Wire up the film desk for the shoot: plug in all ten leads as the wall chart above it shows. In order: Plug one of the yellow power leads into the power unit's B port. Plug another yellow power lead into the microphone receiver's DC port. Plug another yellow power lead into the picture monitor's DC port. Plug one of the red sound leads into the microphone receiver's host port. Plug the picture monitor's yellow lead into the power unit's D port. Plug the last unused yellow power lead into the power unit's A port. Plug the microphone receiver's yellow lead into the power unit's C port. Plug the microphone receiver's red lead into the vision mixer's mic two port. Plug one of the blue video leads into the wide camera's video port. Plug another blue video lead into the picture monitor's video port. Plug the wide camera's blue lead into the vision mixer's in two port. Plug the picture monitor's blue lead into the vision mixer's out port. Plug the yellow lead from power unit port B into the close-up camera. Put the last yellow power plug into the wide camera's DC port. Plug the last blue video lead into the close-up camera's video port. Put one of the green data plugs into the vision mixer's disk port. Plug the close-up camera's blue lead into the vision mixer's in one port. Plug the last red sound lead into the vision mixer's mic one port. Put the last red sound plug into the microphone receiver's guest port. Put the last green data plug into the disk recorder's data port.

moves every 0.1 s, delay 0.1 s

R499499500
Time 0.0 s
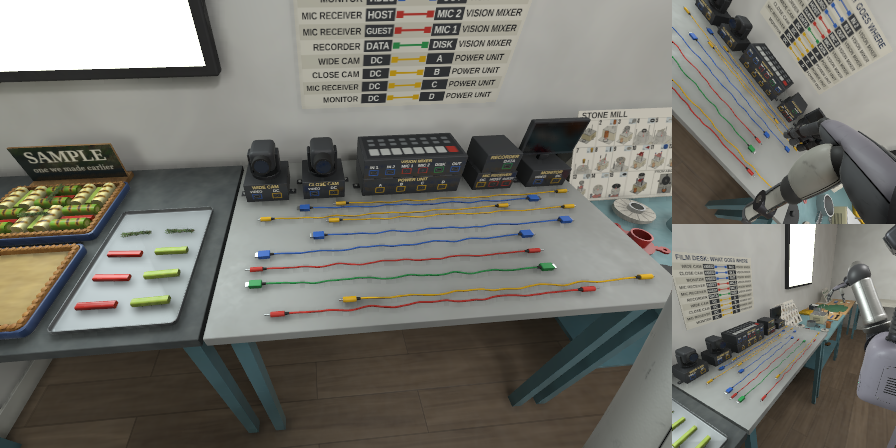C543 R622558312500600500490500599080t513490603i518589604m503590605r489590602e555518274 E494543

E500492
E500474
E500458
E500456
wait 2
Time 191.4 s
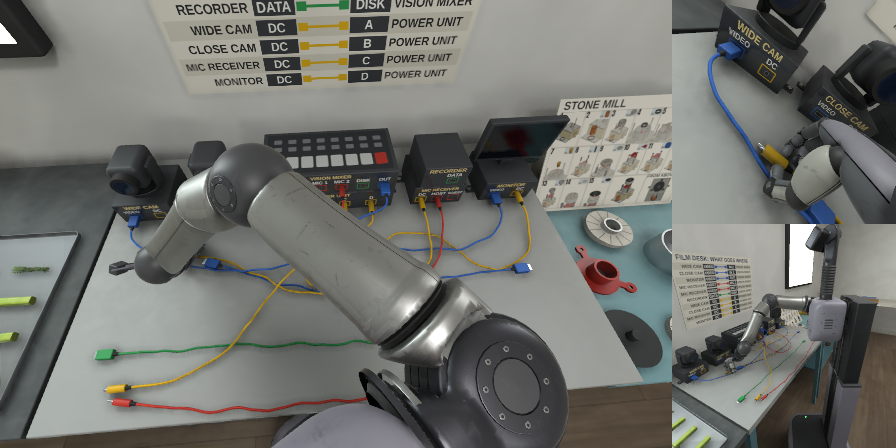C556 R415657333479598501505500600004t514526591i515549592m505536562r492534555e478563305 E466556

Rt501508496i502491495m500500499r500500499
R503492499500501500500t502518489i503483488m500500497r500500498
R508477499500503500500t503524483i505478482
R522465498500507500500t504523485i505478483m500500497r500500498
R541462496500512500500m500500497r500500498
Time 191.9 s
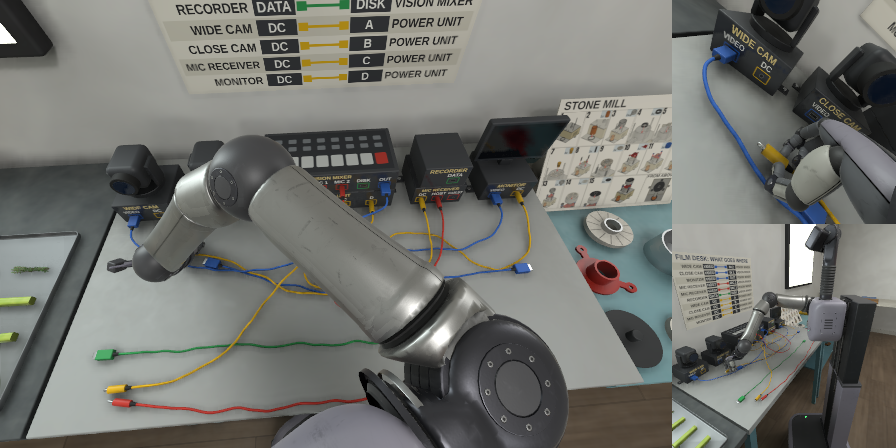C556 R417653333479598502507500600001t515529590i516548591m505537559r492534553e479561305 E466556

R558466496500516500500t503522485r500500498
R568473495500518500500m500500497r500500498
R573478495500519500500
R575481494500519499500m500500498r500500498
R576482494500519499500
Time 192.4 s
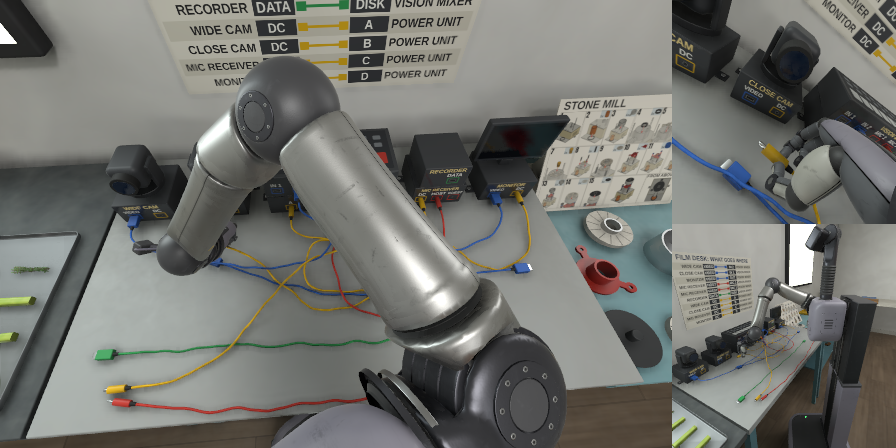C556 R441641331479598507530500595000t515529590i515548592m505537555r492534551e490542308 E466556

R575482494499519499500m500501498r500500498
R575482494500520499500
R574482494500521499500
R569484494500520499500r500501499
R558486495499518499500
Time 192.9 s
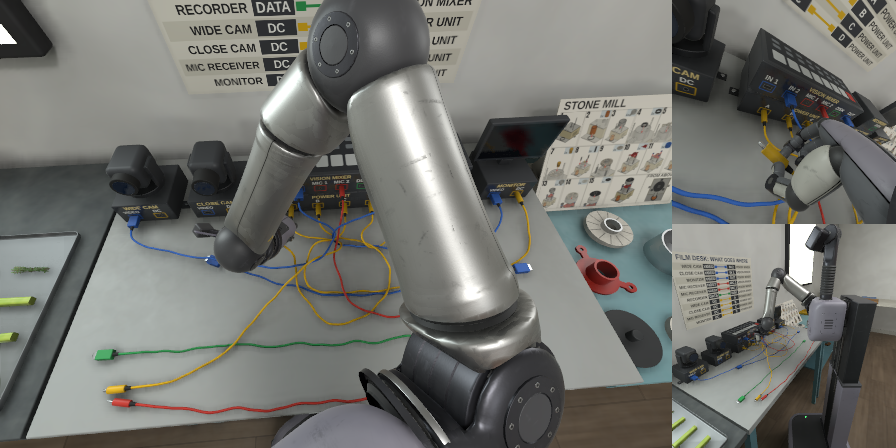C556 R472633329482598512555500584001t515529590i515548592m505538553r492534549e506530309 E466556

R542490496499513499500
R523495497
R510498498r500501499
R502499499
hold
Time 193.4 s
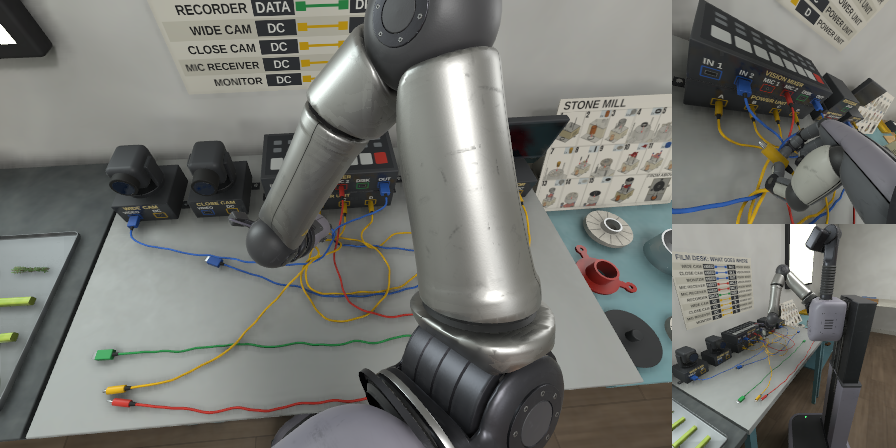C556 R486631328484598513566500575001t515529590i515548592m505538553r492535547e517525309 E466556

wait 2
B500500501
B502502507
B506506520
B510510535
B513514547
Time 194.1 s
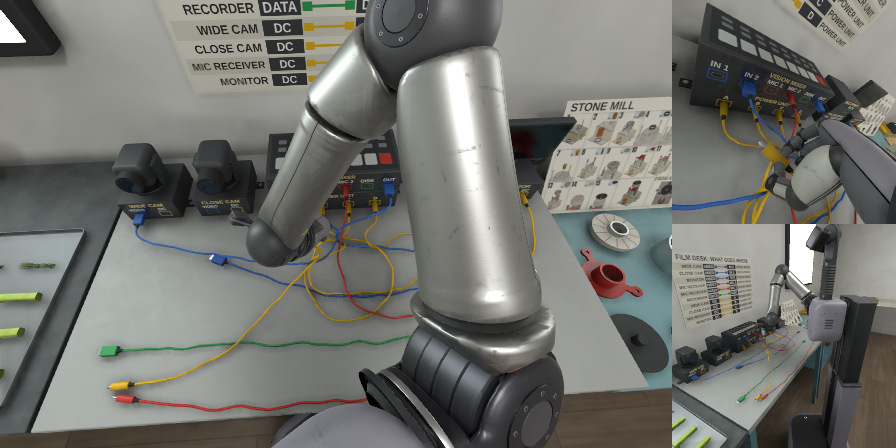C556 R486630329484598513566500575001t515529590i515548592m505538553r492536547e515525309 E466556

B515517558
B517520566
B519521571
B519521573
B518521572
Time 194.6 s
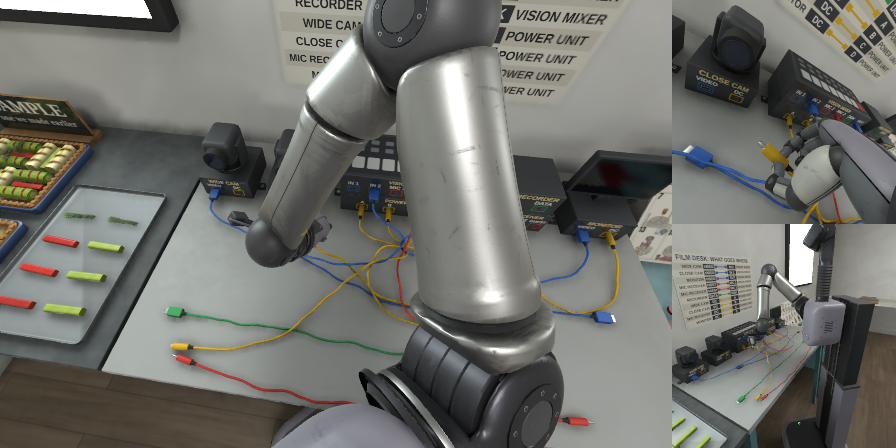C556 R486630328485598513566500575001t515529590i515548592m505538553r492536547e516525308 E466556

B518520568
B516518561
B513515551
B510511539
R502499498501500501500 B507507526
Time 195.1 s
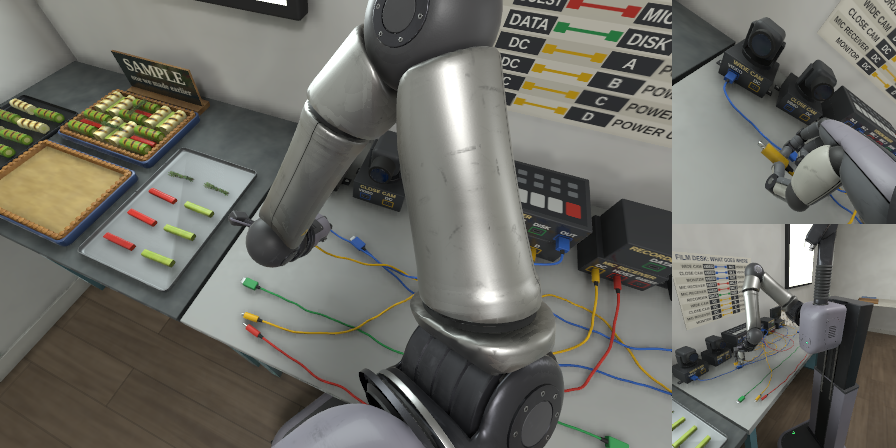C556 R486631328485598513566500575001t515529590i515548592m505538553r492536547e517525308 E466556

B503503512
hold
R501499499
hold
hold
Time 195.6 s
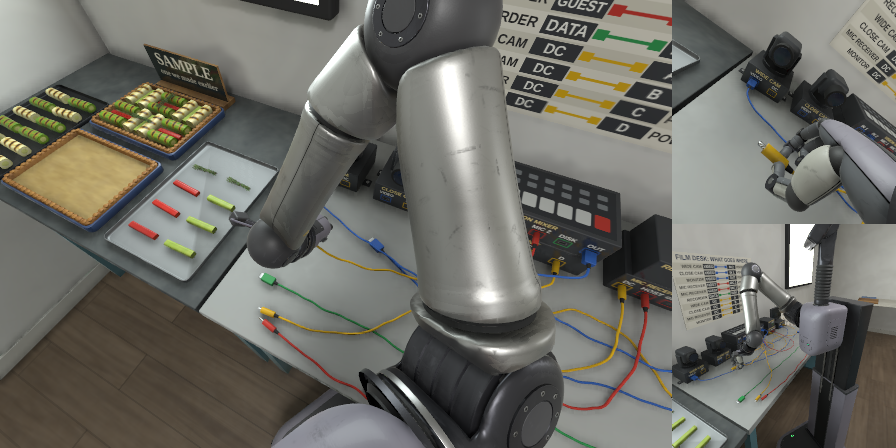C556 R486630328484598514566500575001t515529590i515548592m505538553r492536547e516525309 E466556

hold
E494500
E472498
E440496
E407493
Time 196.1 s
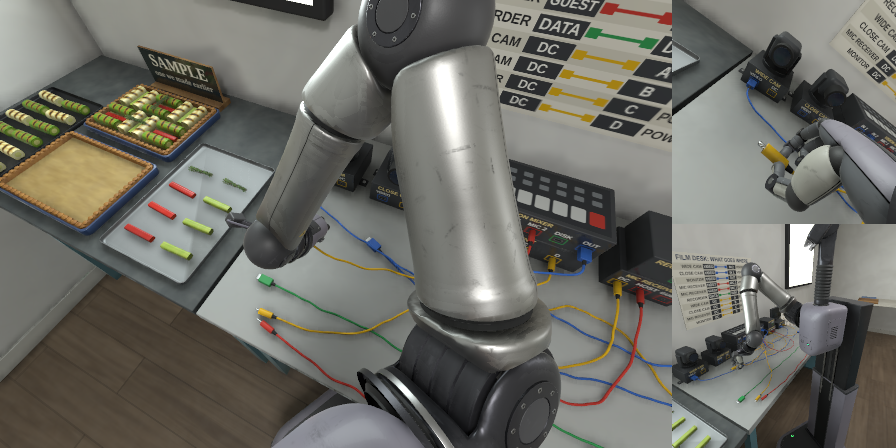C556 R483631328484598513564500577001t515529590i515548592m505538553r492536547e514525309 E464556

E385492
E379492
E392493
E421495
hold
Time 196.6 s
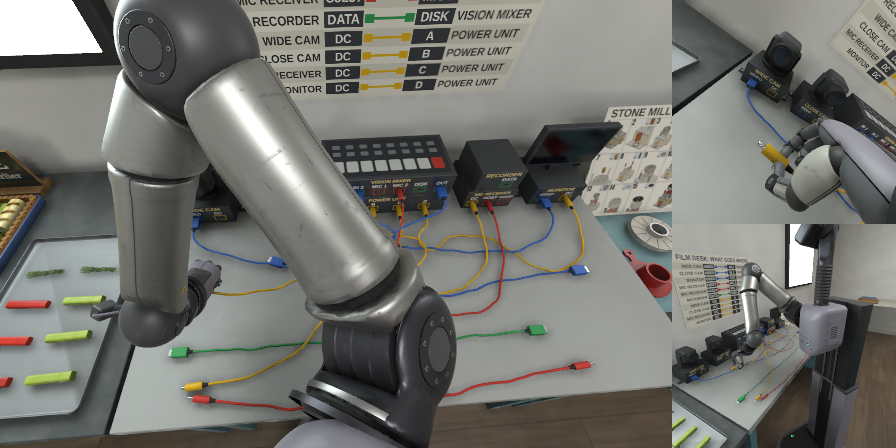C554 R435631304479598503513500599001t515529590i515548592m505538553r492536547e471526304 E432554

hold
hold
hold
hold
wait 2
R501503508500509500500
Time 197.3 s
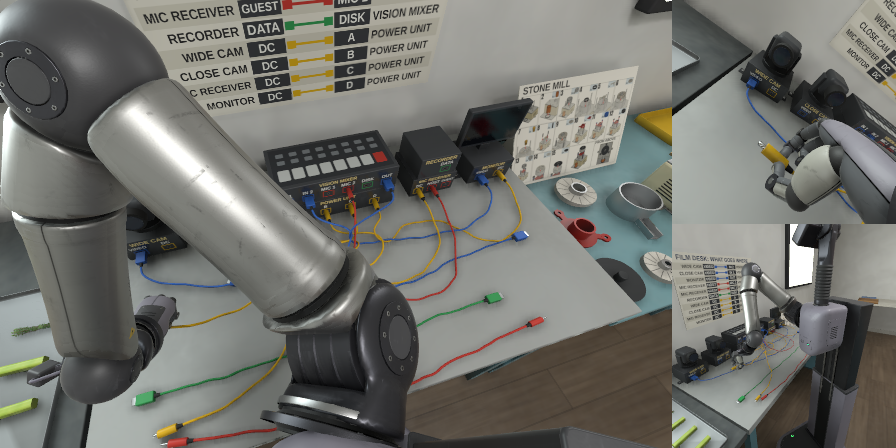C553 R425631293479598499498500600001t515529590i515548592m505538553r492536547e461526299 E423553

R501506517500518500500
R499509525500526500500
R498511529500529499500
R500512531500531500500
R505513533501531500500
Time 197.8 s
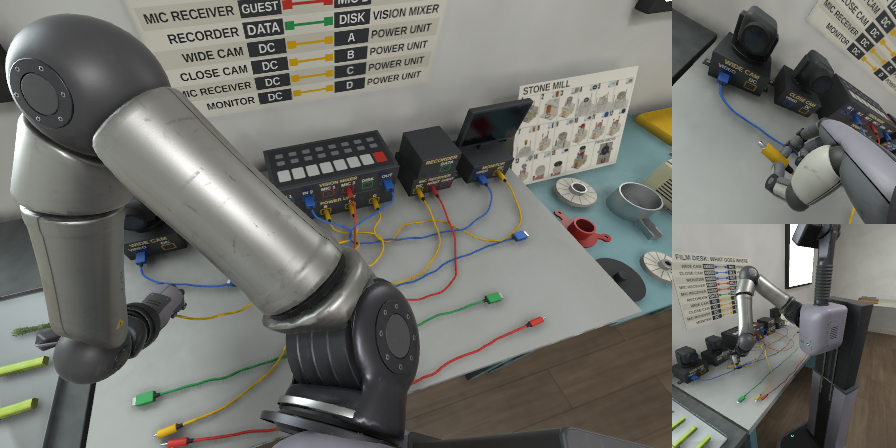C553 R424635301480598505527501596001t515529590i515548592m505538553r492536547e459529301 E423553

R513513533501531500500
R519513533500530500500
R525513533500530500500
R528513533500530500500
R531513532500531499500
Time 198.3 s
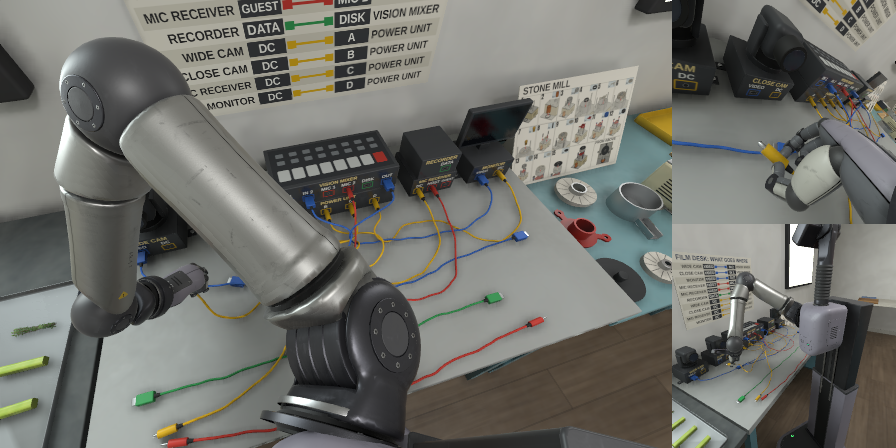C553 R431640316484598513566500575001t515529590i515548592m505538553r492536547e459535308 E423553

R532513531500531499500
R534513530501531499500
R534514530501530500500
R530515529500525500500
R524516526500519500500
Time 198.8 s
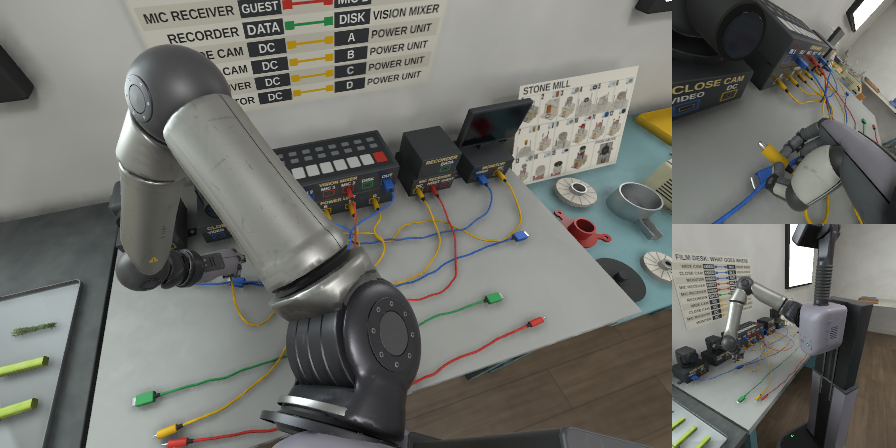C553 R445646330492598519592500540001t515529590i515548592m505538553r492536547e464541318 E423553

R515512518500511500500
hold
R502501502
hold
hold
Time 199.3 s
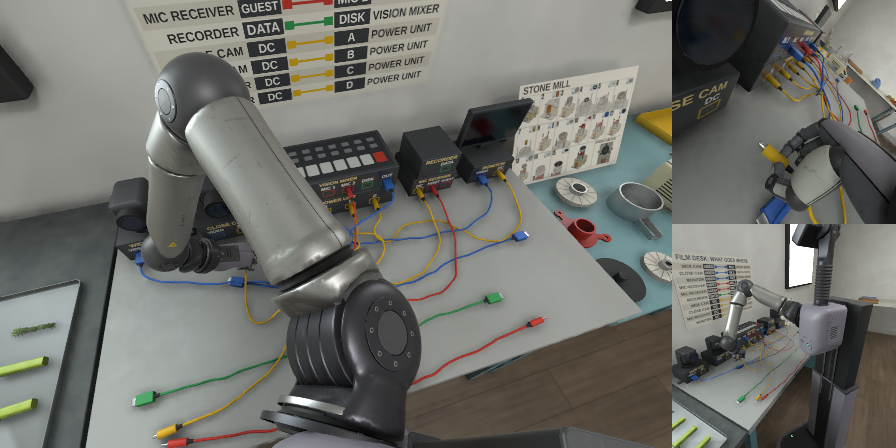C553 R450650335494598520596500527001t515529590i515548592m505538553r492536547e467545323 E423553

R499503507
R497506515500499500500
R495508523
R494508527500499500500
R494506527500499500500
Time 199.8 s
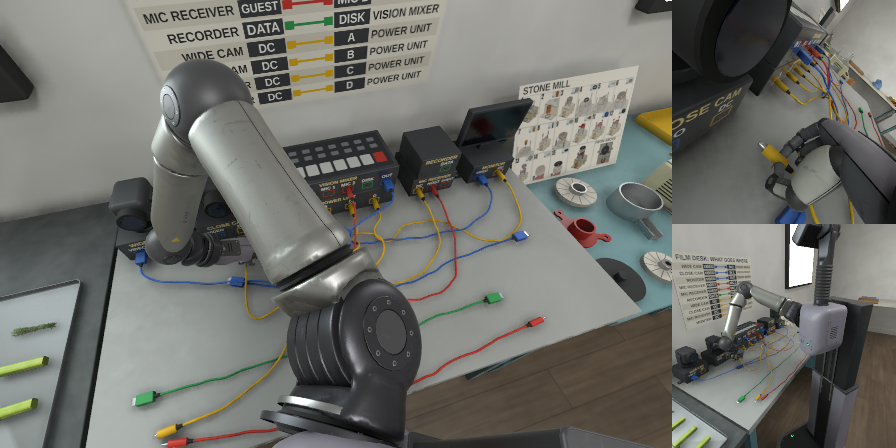C553 R449652341495598519596500528001t515529590i515548592m505538553r492536547e467547324 E423553

R494504526500499500500
R494501522500499500500
R495500518
R496499514
R497499511
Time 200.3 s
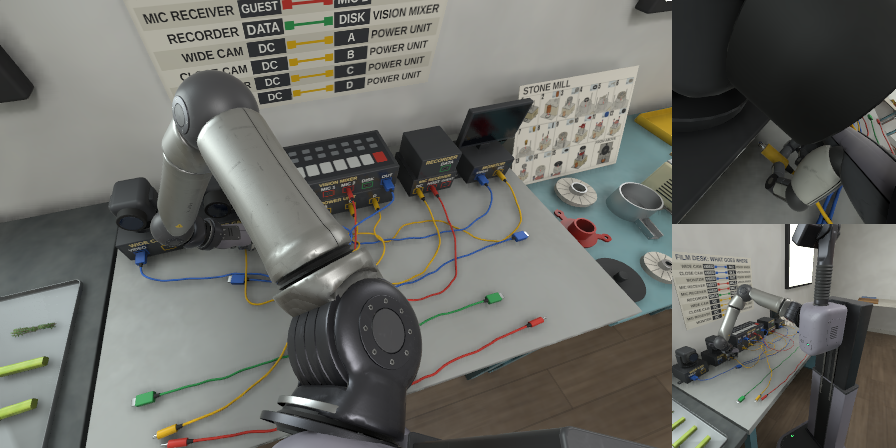C553 R446654351495598519596500529001t515529590i515548592m505538553r492536547e467550326 E423553

R497499508
R496499508
R495500509
R494501510t505521485i506478481
R492501510
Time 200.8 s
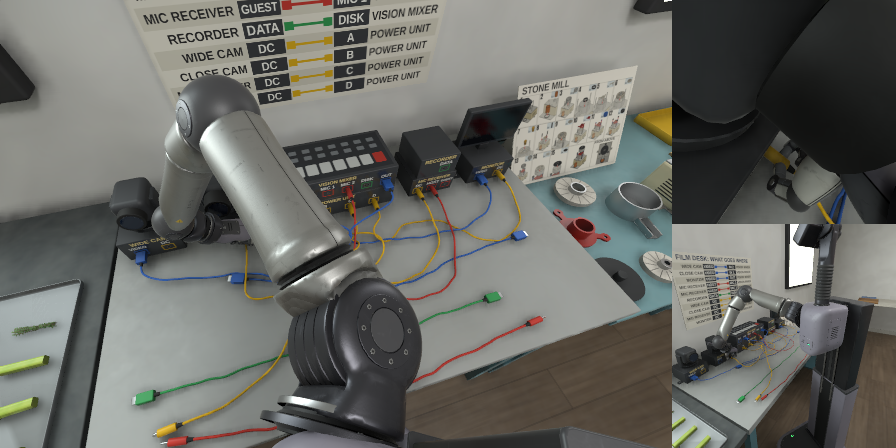C553 R445654355495598519596500529000t513530590i515548592m505538553r492536547e467552328 E423553

R490501510
R489501510
R488501507
hold
hold
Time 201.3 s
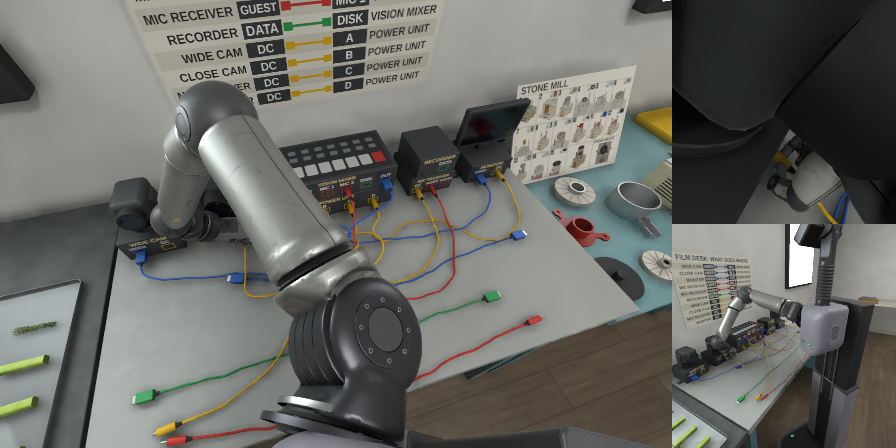C553 R443654356495598519596499528000t513530589i515549592m505538553r492536547e465554328 E423553

hold
R496499502500500500500t504516490i504481487
R502498498t501506497i501492497
R503498497t500499500i500500501
R502497495t500498500i500502500
R499488486500497500500t500497499i500503499
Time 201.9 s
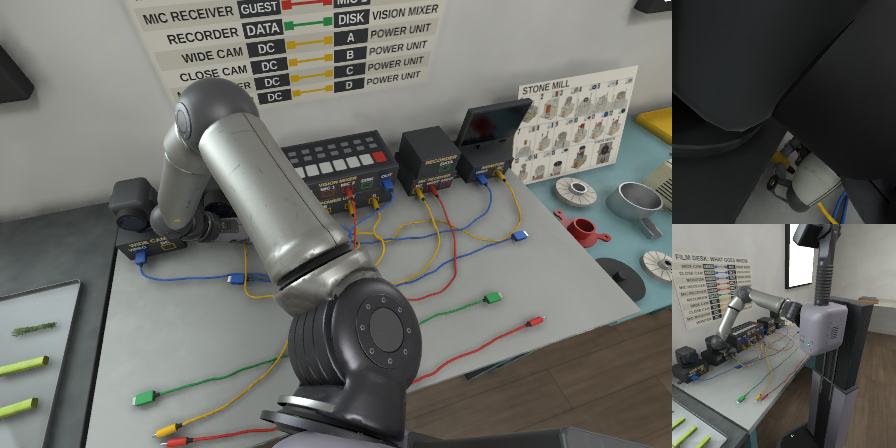C553 R445654355495598519596499528001t513529590i515549593m505538553r492536547e467552327 E423553

R495479473500493501500t500496500i500503499
R488474458500486502500t500492502i499508499m500499504r500499504
R481477446499479503500t501496501i499505499m500499506r500498505
R476484440498473503500t501496501i499504500m500499506r500498505
R473490437498470504500t501499500m500500505r500499505
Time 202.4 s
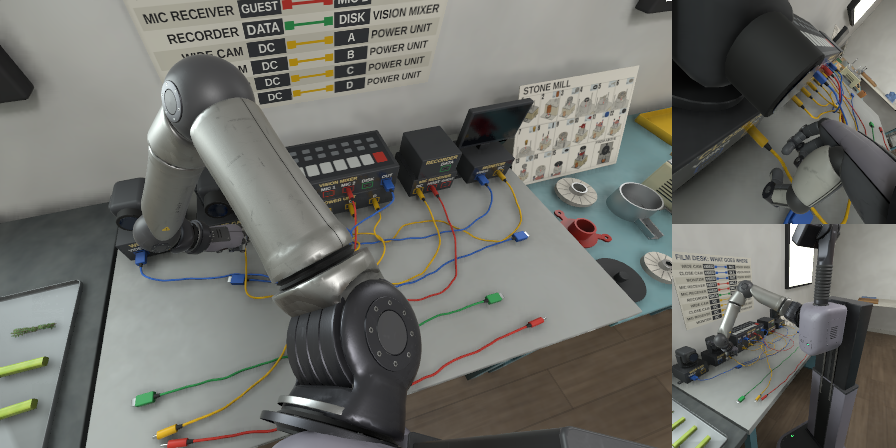C553 R440646340489598517590502544012t513522591i514558591m505536558r492534551e466542321 E423553

R473494437497469504500
R473496435497469504500m500500502
R473497434496470503500
R473498432496470503500m500500501e477493467
R474498431496469503500e478495467
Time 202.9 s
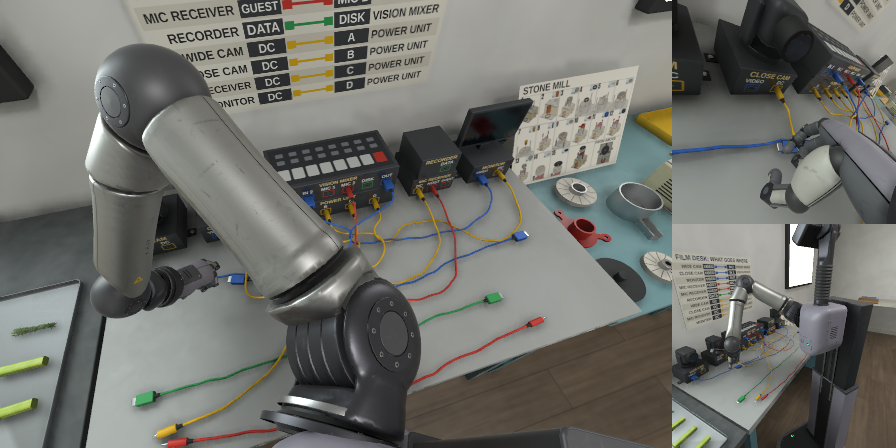C553 R429644316480598508565508576013t514521591i514558592m505536562r492534555e459538312 E423553

R475498430496469502500e480496467
R477498431495469502500e483498469
R479498433495469502500
R482498435495469501500
R486498438495469501500
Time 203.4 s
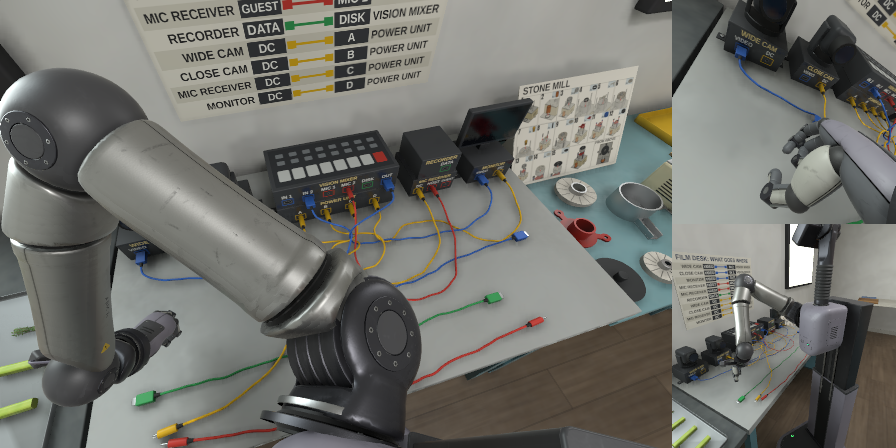C553 R419644288477597492526514596013t514521591i514558592m505536562r492534555e451537299 E423553

R493499442495470500500
R504500447495470500500
R524503457495472500500
R543507468495475500500
R549510482497482500500
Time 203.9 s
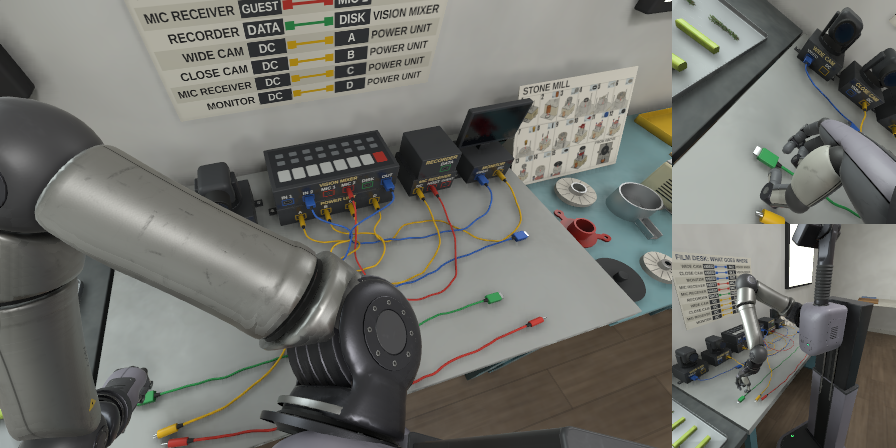C553 R418644264484596476483521596013t514521591i514558592m505536562r492534555e448537290 E423553

R544511491498488499500
R529509497
hold
hold
hold
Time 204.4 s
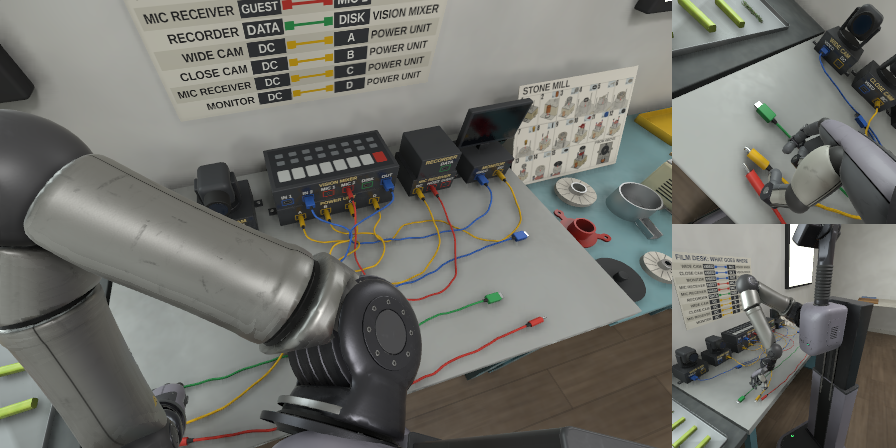C553 R433648259489595471466524591013t514521591i514558592m505536562r492534555e446537287 E423553

hold
R499502494504499498500t500496500i500504500
R497503489508499496500t499488501i499512500
R497503489508499495500t499487504i499515504
Rt499488504i499511504
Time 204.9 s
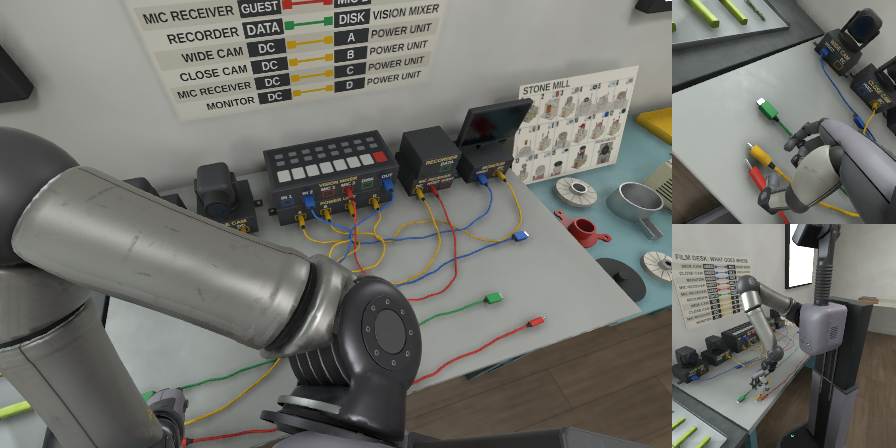C553 R433649257492597476466520592024t514514591i513566592m505536562r492534555e445538284 E423553

hold
hold
hold
hold
hold
R500500498501500500500
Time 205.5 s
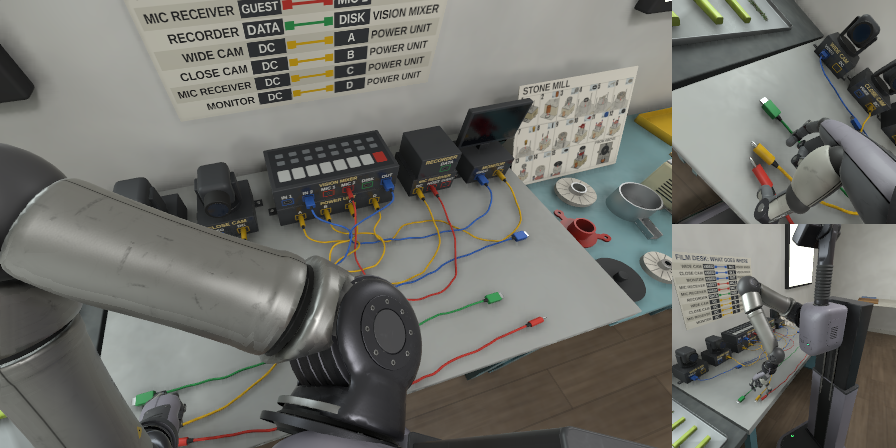C553 R433649256494597478466518592037t513505595i513574596m505536562r492534555e444539281 E423553

R499504494504499498500
R498509489508499495500
R498513489508499495500
R499513490
R502509490
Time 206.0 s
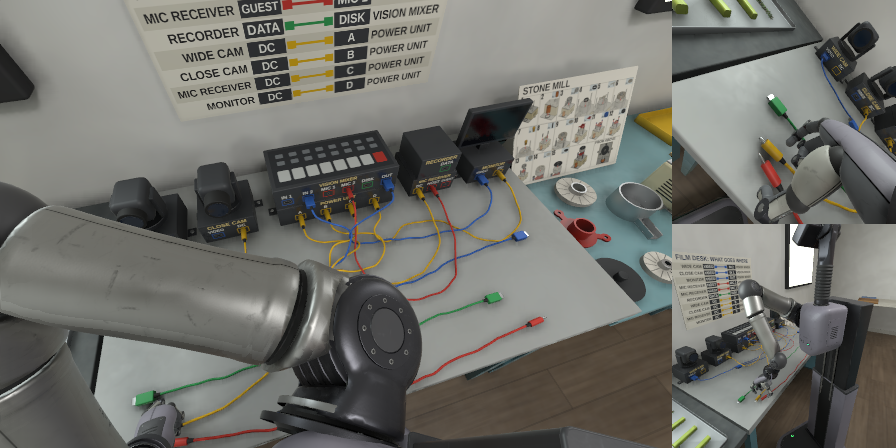C553 R432652254499599486466513593037t513505595i513574596m505536562r492534555e442542277 E423553

R504505488
R506502484
R506499484
R505492489501500501500
R504484497501500503500t500503497i500495495
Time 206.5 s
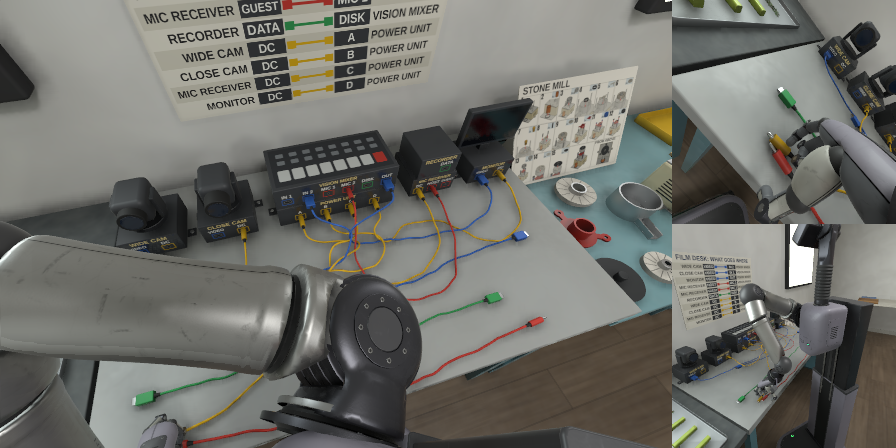C553 R434654249499599486466512593037t513505595i513574596m505536562r492534555e440545272 E423553

R504482505502501507500t501512496i501488496
R505484511503501511500i501488497
R505490515504501513500t501511498i501490499
R505495515504500513500t500503499e500501493
R503498510503500510500t500501499e498504497
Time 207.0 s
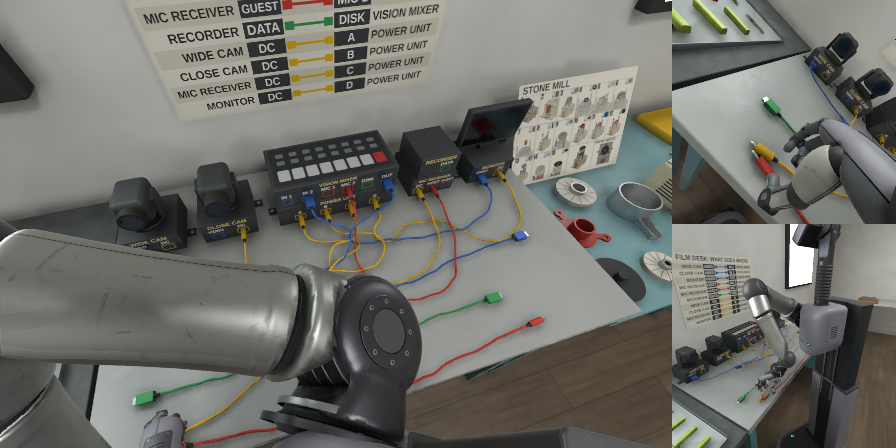C553 R435648252487599490466505594018t514518591i514560592m505536562r492534555e443540270 E423553

R502500505
Rt500501500i500499500
Rt500500499i500498500
Rt500506499i501493498m500500499r500500499
Rt500502500i500498500m500501500r500500501
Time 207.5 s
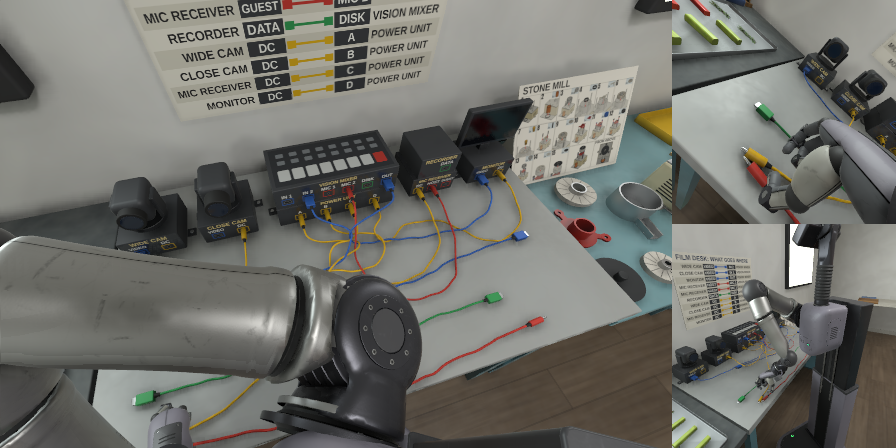C553 R436648254480598492466500594014t514519590i514556591m505536562r492534555e442541269 E423553

Rt501506499i501495498m500500498r500500499
Rt500500501i499504501m500500501r500500501
R493499495
R482498487
R468498476t500499500
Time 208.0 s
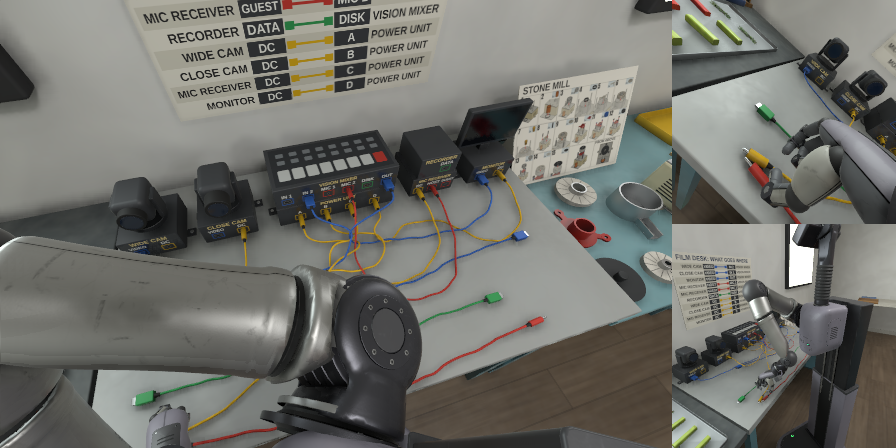C553 R434648253480598492466500594012t514522591i514557591m505536562r492534555e442541269 E423553

R456497467e494512497
R454493468e493514503
R462486477e496507507
R484484495
R514486515
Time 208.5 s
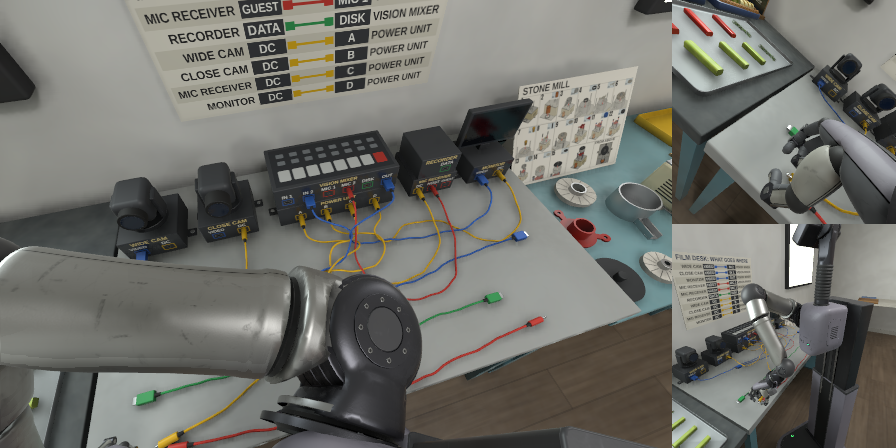C553 R419645243480598493466500594013t514521590i514558592m505537563r492534556e441545269 E423553

R534490527
R539493529501499500500
R530496522
R517498513501500500500
hold
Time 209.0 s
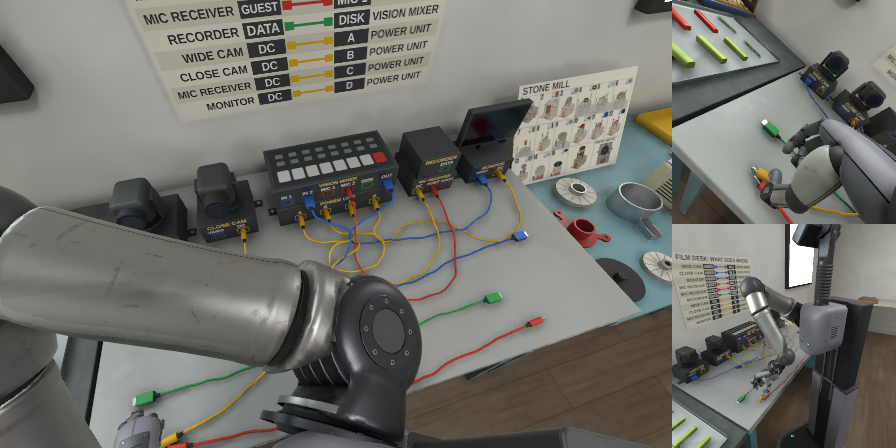C553 R429642252480598493465500594013t514521590i514558592m505537563r492534556e443540274 E423553

hold
hold
B499500500
B490502499
B476506498
B463510498
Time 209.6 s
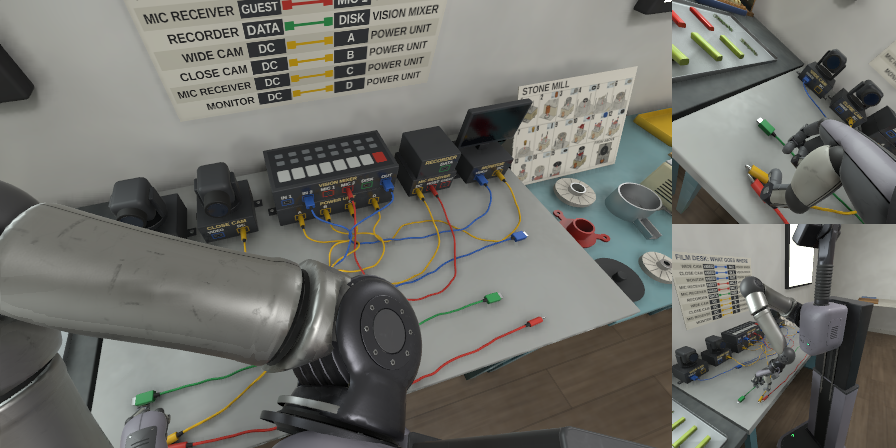C553 R431642252480598493465500594013t514521590i514558592m505537563r492534556e445539274 E423553

B457511498
B461510497
B474507498
hold
hold
